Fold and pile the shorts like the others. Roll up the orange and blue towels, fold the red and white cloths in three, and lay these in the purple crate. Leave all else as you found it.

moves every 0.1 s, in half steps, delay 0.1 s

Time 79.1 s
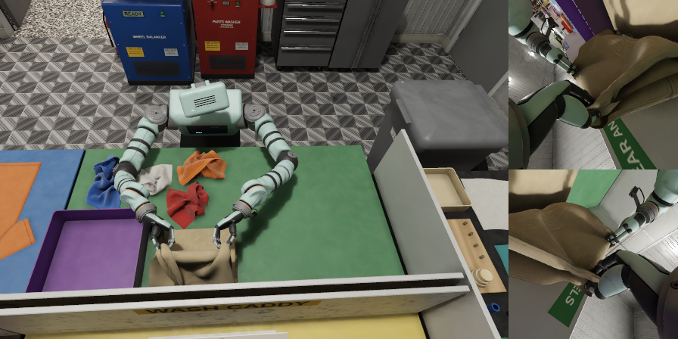C555 R438729335506513401600500506001t511534603i517547604m504549605e379760427 L487729338507513401600500507000t512461601i517450605m504452604e543749439

R497512534511498501500 L498514537511500501500
R498512532509500500500 L498514532508500502500
R499512530508500502500 L499512530508500502500
R498512528508500502500 L498512528508500502500
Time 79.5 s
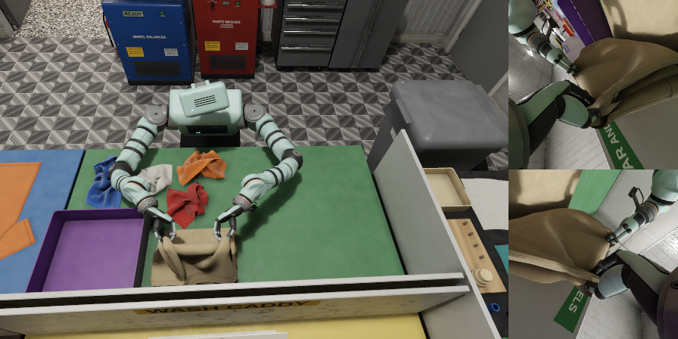C555 R437733342506520402600500507001t511534603i517547604m504549605e373763428 L486733345507519402600500507000t512461601i517450605m504452604e548750442

R498510523506500501500 L498510523506500501500
R498508519504500500500 L500508520504500500500
R499502513 L499502513503500499500
L498498508
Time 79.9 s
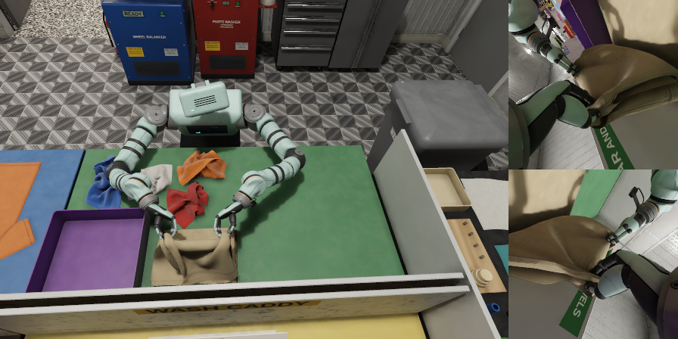C555 R437736346506524403600500506001t511534603i517547604m504549605e370764430 L486736349507524403600500507000t512461601i517450605m504452604e551750444

hold
R501496503
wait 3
R501494503 L498494504
hold
